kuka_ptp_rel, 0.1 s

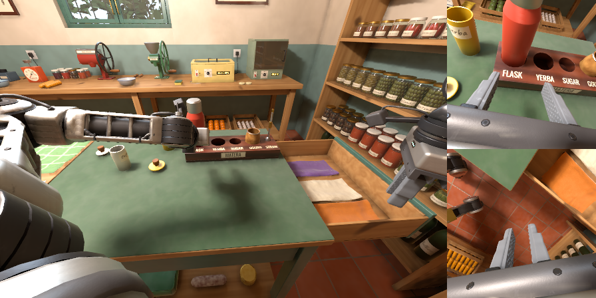R joints 114 24 -107 85 112 -87 -32, 481 -97 981, 0 -2 -100, 100 -2 0, 22. L joints 104 83 -112 131 30 -80 -88, 451 408 943, 68 46 -58, 56 -83 0, 66. Torso joints 344. Base. Head 35 34. Camera 112 51 1235, 67 48 -57, 58 -81 0

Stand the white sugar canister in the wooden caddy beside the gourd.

L: PTP_REL {A1 -0.21, A2 4.25, A3 0.41, A4 1.34, A5 -0.34, A6 0.66, A7 -1.67}
